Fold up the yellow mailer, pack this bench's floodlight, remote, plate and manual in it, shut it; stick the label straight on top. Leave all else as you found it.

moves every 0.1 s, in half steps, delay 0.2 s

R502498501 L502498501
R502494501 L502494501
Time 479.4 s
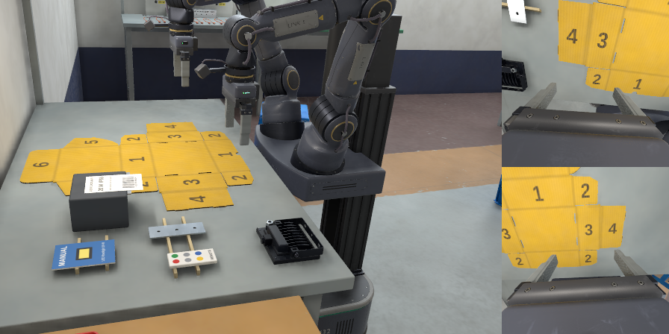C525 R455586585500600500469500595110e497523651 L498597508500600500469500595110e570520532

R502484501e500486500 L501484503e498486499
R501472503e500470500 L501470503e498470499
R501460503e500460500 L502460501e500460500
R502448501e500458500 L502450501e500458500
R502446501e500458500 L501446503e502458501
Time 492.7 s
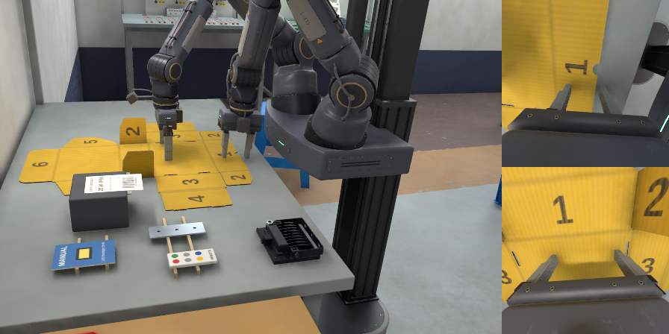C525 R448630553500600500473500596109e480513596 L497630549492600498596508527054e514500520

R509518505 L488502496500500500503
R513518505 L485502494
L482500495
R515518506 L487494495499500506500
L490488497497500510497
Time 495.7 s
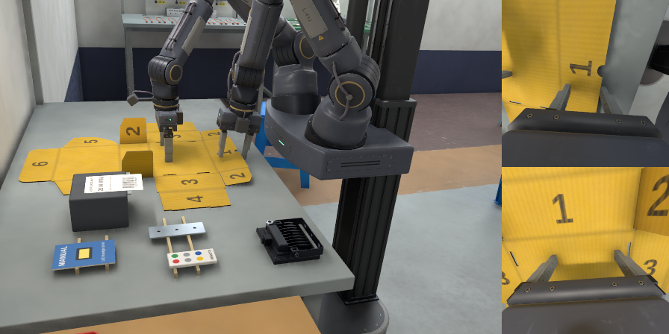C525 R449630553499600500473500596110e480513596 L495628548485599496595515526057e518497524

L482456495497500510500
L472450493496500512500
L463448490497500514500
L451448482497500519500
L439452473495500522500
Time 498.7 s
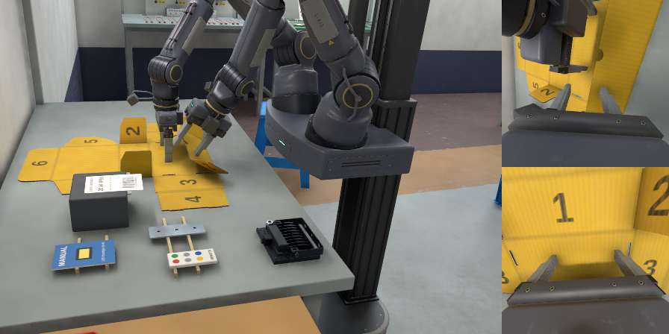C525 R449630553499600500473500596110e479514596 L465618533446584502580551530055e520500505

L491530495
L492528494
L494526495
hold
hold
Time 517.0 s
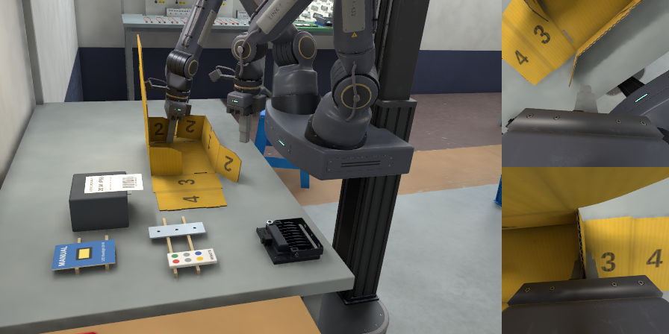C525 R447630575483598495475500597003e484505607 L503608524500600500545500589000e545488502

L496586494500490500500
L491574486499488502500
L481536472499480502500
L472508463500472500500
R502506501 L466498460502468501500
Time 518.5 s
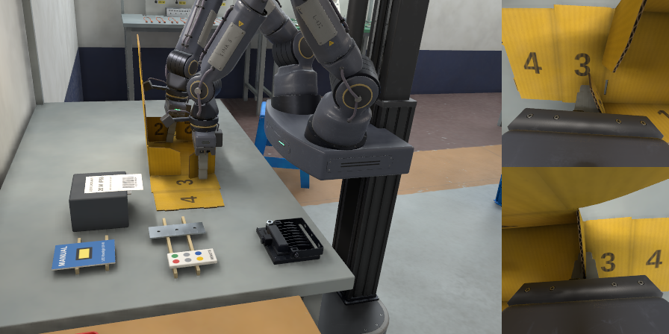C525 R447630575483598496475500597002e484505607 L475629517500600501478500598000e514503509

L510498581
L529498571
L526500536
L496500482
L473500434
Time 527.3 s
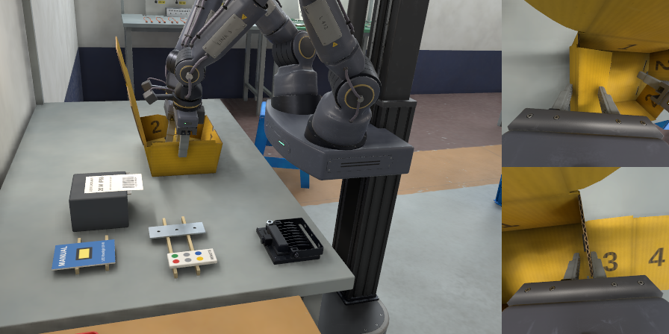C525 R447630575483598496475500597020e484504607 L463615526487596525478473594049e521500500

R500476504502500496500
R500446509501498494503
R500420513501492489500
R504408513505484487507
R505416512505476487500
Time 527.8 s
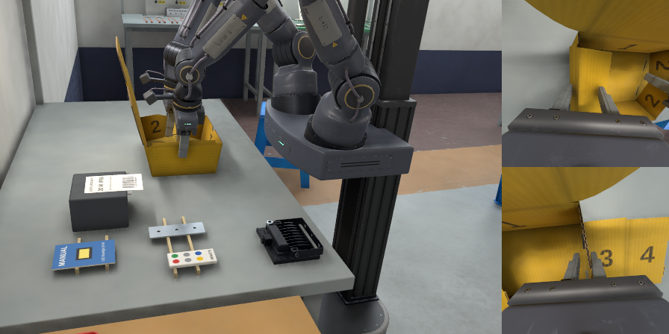C525 R447620577487599496473500596020e487500615 L463615526487596525478473594049e521501500

R508436506505468487506
R506460505505464491500
R505480503502462496507
R505494503501462498500
R504498502501464498506
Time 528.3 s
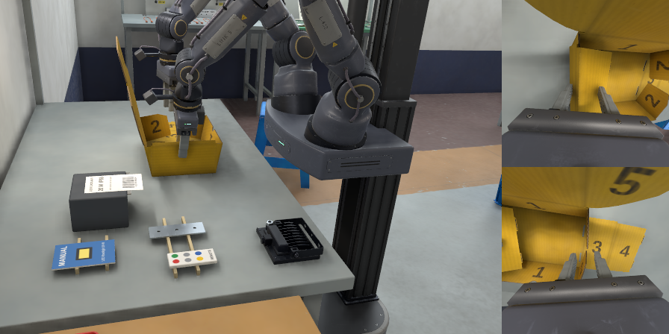C525 R448605578497600498446500584040e490497625 L463615526487596525478473594049e521501500

R504498502502464501500
R504498500502462501506
R504498502500462500500
R504500502501462498507
R504500502501462498500
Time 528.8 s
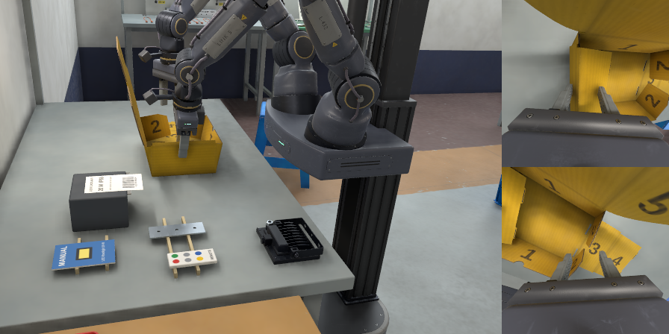C525 R448605579498600498420500560052e489498628 L463615526487596525478473594049e521501500

R504498500500462500506
R504498502502464501500
R504498502502464501506
R504500502500462500500 L503502499
R504500502500462500506
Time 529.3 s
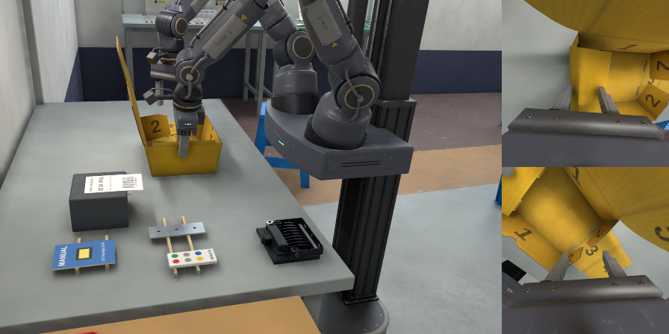C525 R449604579499600499404499529071e488499630 L463615526487596525478473594049e521501500

R504500502501462498500
R506498501501462498507
R505498503502462501500
R504498502502464501504
R504498502500468500500
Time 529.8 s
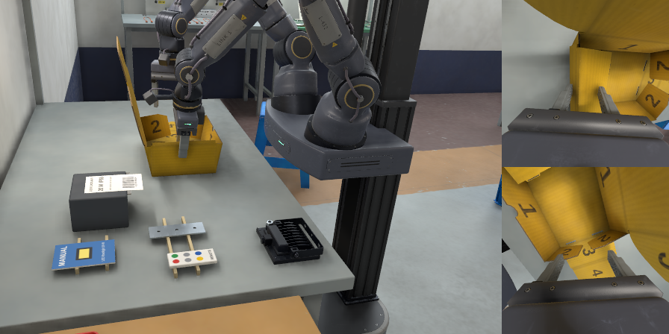C525 R450604579500600500400500493084e487500632 L463615526488596525478473594049e521501500

R503498499500476500500
R502500501500484500500
R502500501
hold
hold
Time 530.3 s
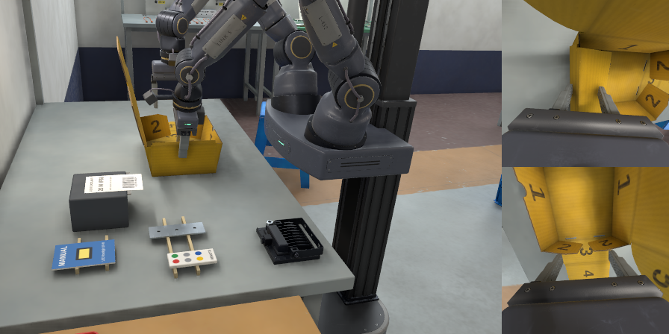C525 R450604579500600500404500473088e486501633 L463615526488596525478473594049e521501500

hold
R504510502500500500495 L503500499500502500490
R504522500500500500494 L503496499500502500490
R504524500 L503496499498500499490
R502520501500500500491
R502514501 L502498501500500500490
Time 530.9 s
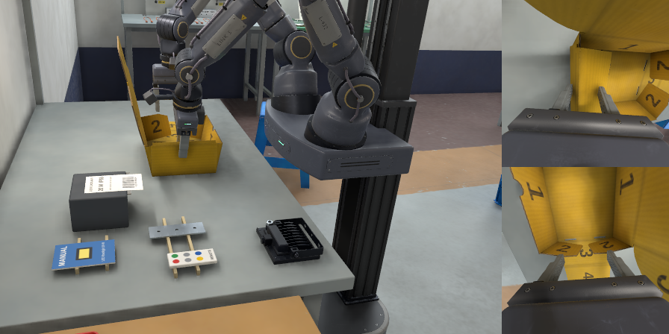C525 R450608579500600500404500473082e484502632 L463615526488596524478473594048e521500500

R500510500500500500490 L501500498500500500490
R500512500 L501500498500502500490
R505516503501500498491 L500500500500500500490
R505518503
R500516500 L501500503499500502490
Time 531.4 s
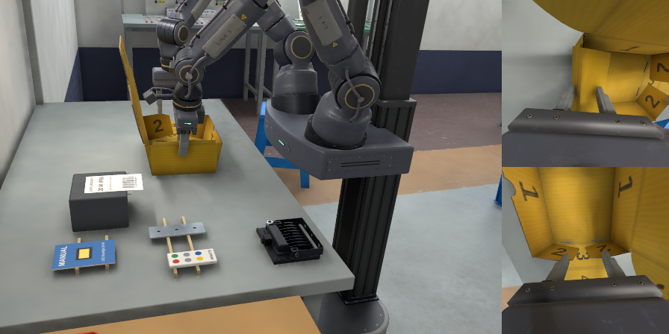C525 R450610579499600500404499473053e483503631 L463615526488596525478473594038e521501500

R500516500 L501500503498502499490
R500518500 L501498503498502499490
L501500503500502500490
L501500503500500500490
hold
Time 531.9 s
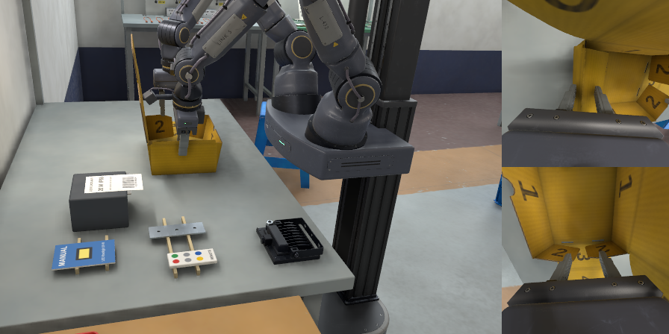C525 R450610579499600500404499474052e483503631 L463615526488596525478473594035e521501500

hold
hold
hold
L500498504500502500510
L500498504500502500508
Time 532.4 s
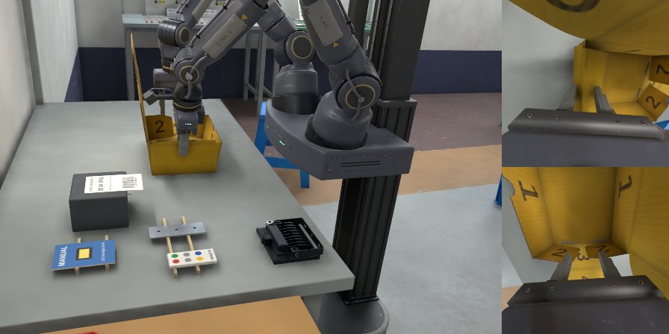C525 R450610579499600500404499474052e483503631 L463615526488596524478474594033e521501500

hold
hold
L502502501503500499510
L508498502514502498500
L514494503527502496519
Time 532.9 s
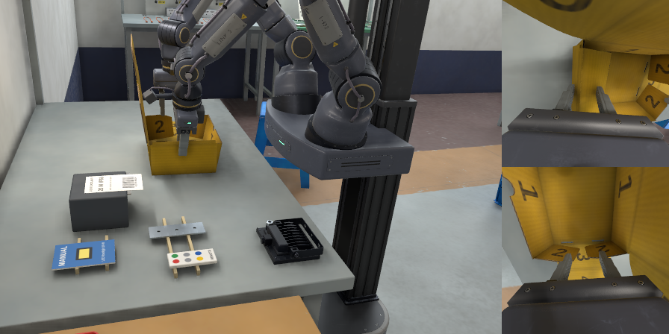C525 R450610579498600500404498473052e483503631 L463615526488596525478473594042e521501500

L510492503534502499500
R501514503 L504492506536502505500
R501500503 L499490506535500507500
R501484503499502497513 L500490504532500507500
R508478506501504498500 L500492504521500506500
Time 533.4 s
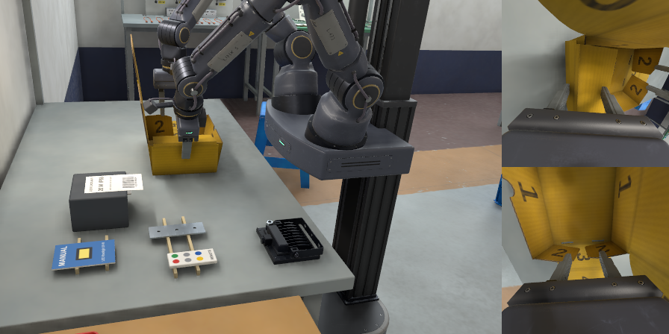C525 R450610579499600500404499473054e484503631 L465613527488585552480447582061e525508483

R516480513501506498540 L503496504512500504500
R512490511500504500540 L503500504504500502497
R506496505500502500540 L502500501
R502498501500500500539
hold
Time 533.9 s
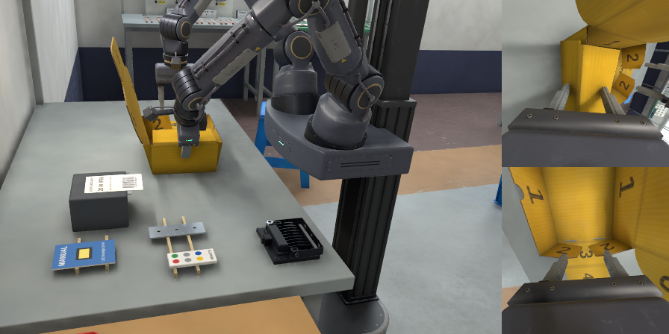C525 R452607581500600501403500477084e486501633 L465612528485578561482438576061e527511478

R502500501
hold
R502500501
R502502501
R502510501
R502518501500500500487
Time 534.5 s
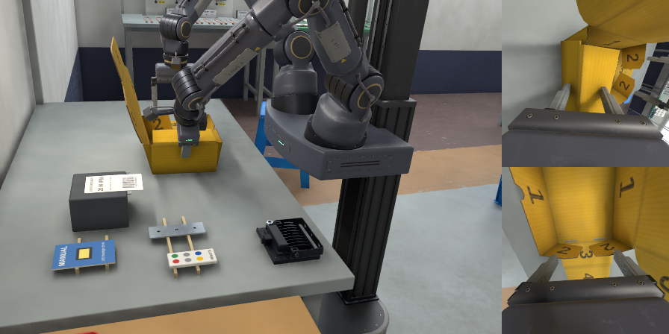C525 R452607581500600500403500476108e486501633 L465612528485578561482438576059e527511478

R502516501
R502512501500500500473
R500514500
R499516502499500497460
R501518503 L500502500500500500503
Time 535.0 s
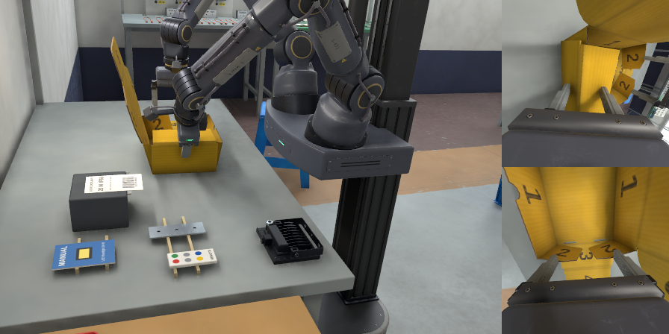C525 R452609581498600500403498477107e485502632 L465612528485578560482438576058e527511478

R501522503500500496460
R501520503502500496472
R501516503
hold
L501498503500500500497
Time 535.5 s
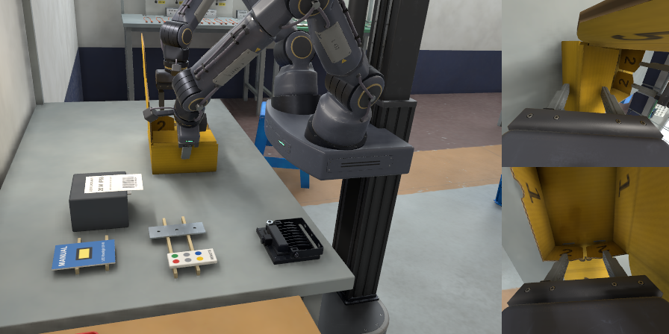C525 R451611581498600500403498476066e484502631 L465613527485578561482438576061e527511477

hold
L501498503500500500509
hold
hold
hold
hold
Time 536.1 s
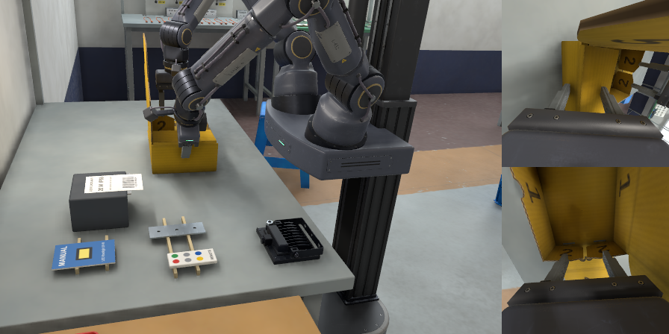C525 R451611581499600500403499476066e484502631 L465612527485578561482438576060e527511478

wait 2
R502510501499500497504 L501500503498500499500
R502508501 L501502507494500499500
L502504510492500498497
R501508503 L501506512490500497496
L500508509488500496509
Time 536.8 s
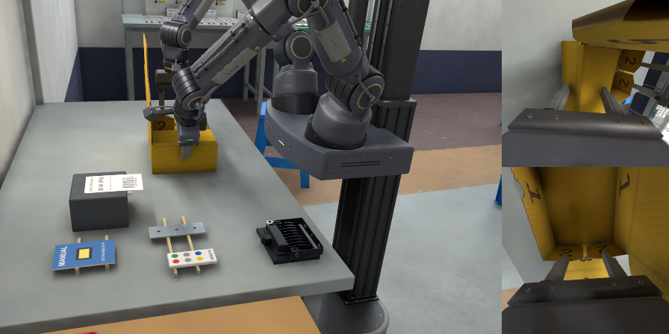C525 R451611581499600500403499476069e484502632 L465613528486580558482440578061e526510480

L501510507484500496490
L500510504482500495500
L500510504480500494500
L500512504480500494503
L499512506481500497503
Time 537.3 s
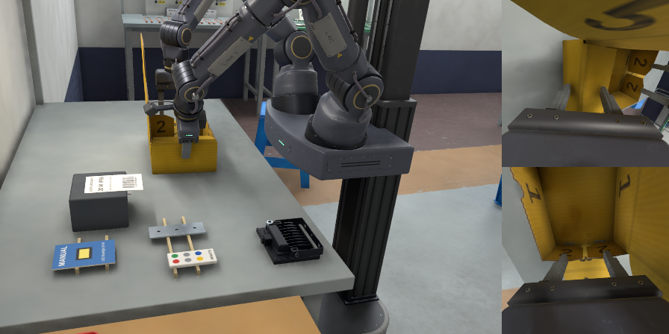C525 R451611581499600500403499476069e484502632 L465615529489588547479452585052e522506488

L500516504483500498500
L501516503485500499500
L500514500484500501500
L500512500484500501500
L500512500484498501496
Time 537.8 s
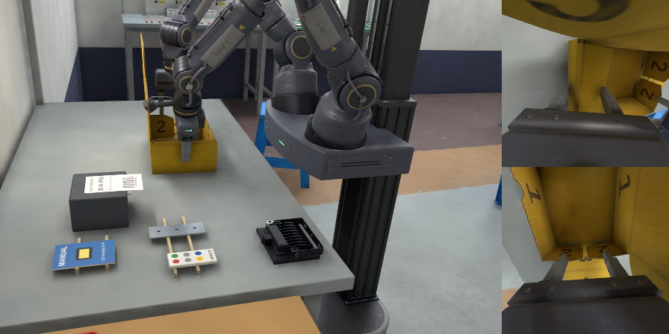C525 R451611581499600500403499476069e484502632 L464618530491594532478467592057e518503499

L498512499485498503500
L497512501485500503500
L498512499486500502500
L498512499487500503500
L499512497487498504500
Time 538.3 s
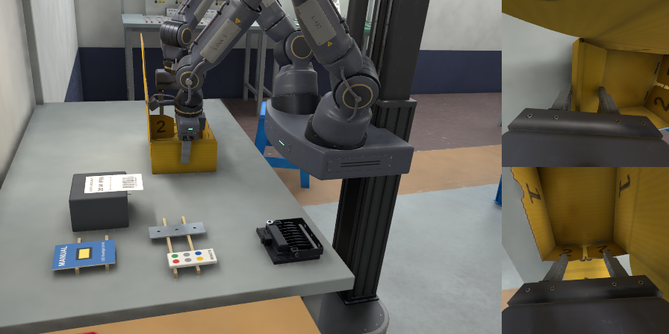C525 R451611581499600500403499476069e484502632 L464622530489598517478481596050e515502509

L501512498487498504497
L500512500487498504500
L498510499487500504500
L496510498487500504500
L496512498488498505500
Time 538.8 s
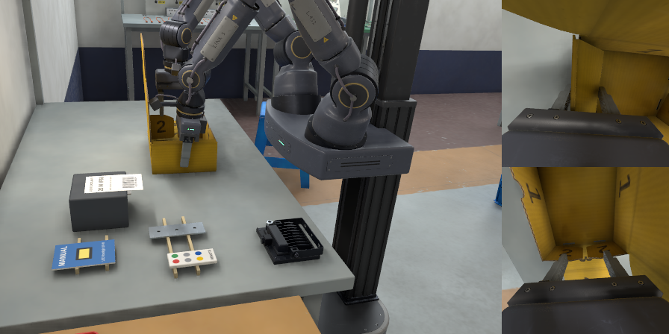C525 R451611581499600500403499476069e484502632 L463625529486599505477492597048e513501519

L499512497489498503497
L501510498
L501510498496500500490
L503506495497500501490
L502502496499500502494
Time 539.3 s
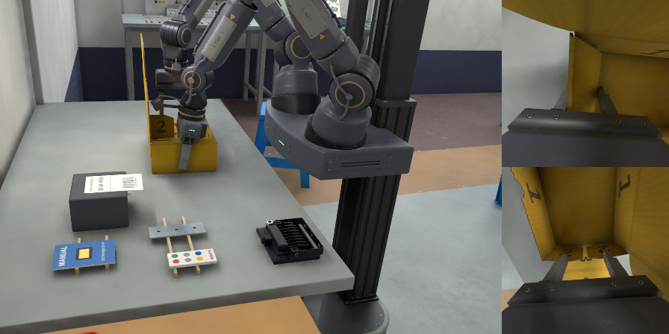C525 R451611581499600500403498476069e484502632 L463628528483599496476500597040e512502527

L505500491500500500490
L503500490500500500490
L503498490500500500490
L504496488500500500490
L503496490500500500491
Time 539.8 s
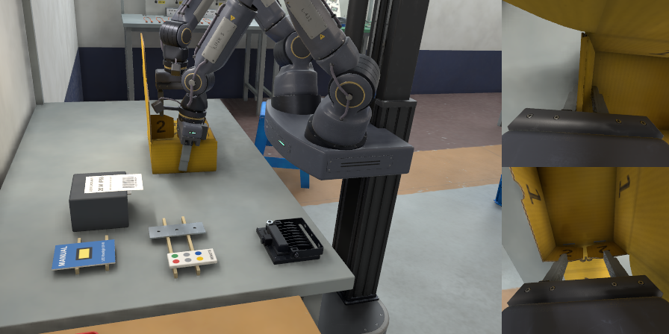C525 R451611581499600500403499476069e484502632 L463628526483599495476500597020e512502526

L504496493500500500493
hold
L502496496
L502496496500500500495
L502496496500500500495
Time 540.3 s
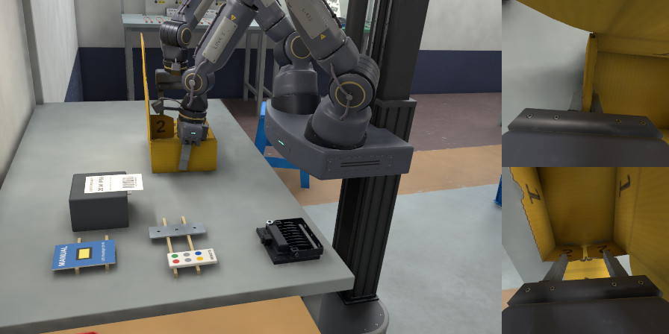C525 R451611581499600500403499476069e484502632 L464628525483599496476500597010e512502525

L503496499
hold
hold
hold
L503498499500500500500
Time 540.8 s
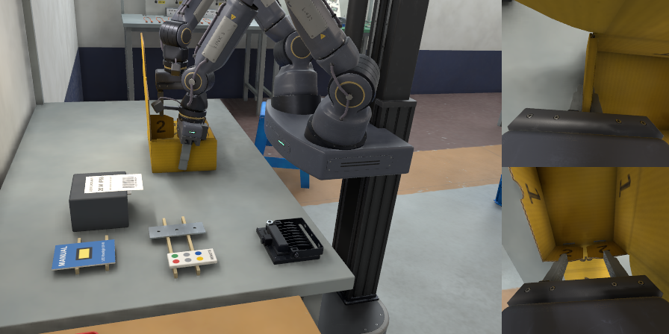C525 R451611581499600500403499476069e484502632 L464628525484599495476501597009e512502526

hold
hold
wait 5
L502498501500500500510
L502498501500500500506
hold
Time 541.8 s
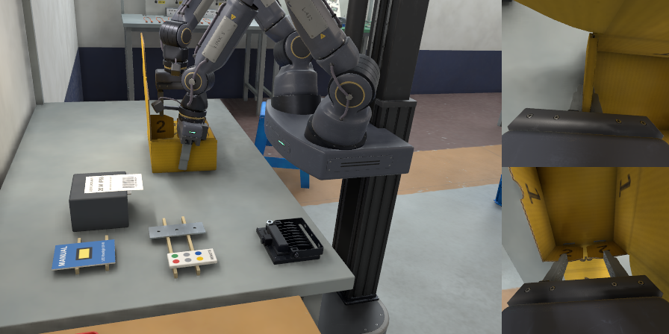C525 R451611581499600500403499476069e484502632 L464628525484598494476502597009e512502526

R504508500
hold
L501500498
L500500496499500502505
L491498491489500508500
L482496486479502514509
